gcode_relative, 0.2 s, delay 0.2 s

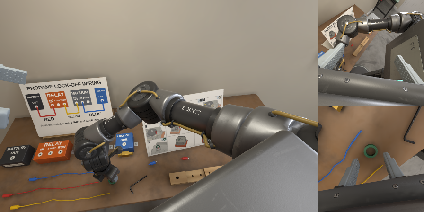R 406 61 68, 0 0 -100, -82 -57 -1, 53. L 332 71 664, -13 -81 -56, -96 -2 26, 110. Base. Camera 118 -34 805, 57 -30 -77, -47 -88 0

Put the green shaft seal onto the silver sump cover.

T1 G91 G1 X-0.4 Y0.5 Z-0.3
